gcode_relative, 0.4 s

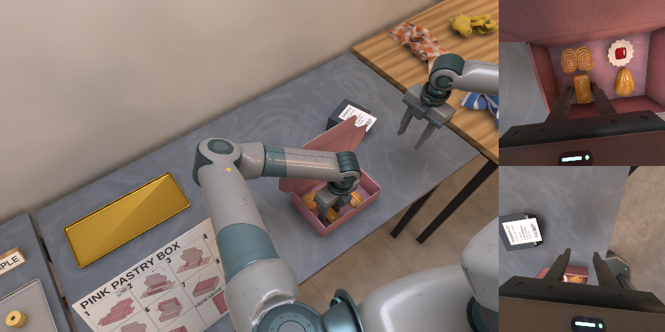R 614 -289 182, 0 0 -100, -90 -43 0, 56. L 487 -20 22, 0 0 -100, 43 -91 0, 49. Base. Camera 21 293 1057, 55 -8 -83, -17 -98 -2

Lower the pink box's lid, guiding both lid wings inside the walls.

T2 G91 G1 X0.7 Y-2.4 Z103.7
